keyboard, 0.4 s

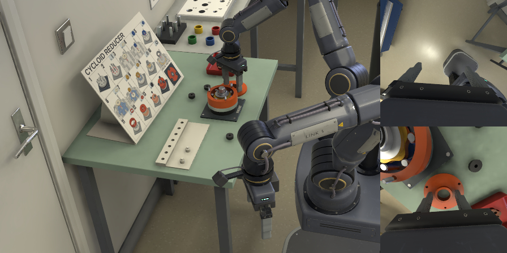R 49 1166 1748, 0 100 0, -66 0 75, 56. L 69 986 928, 0 100 0, -19 0 98, 110. Base. Camera 1186, -6 61 79, 100 9 0

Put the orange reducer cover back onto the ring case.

R> x22
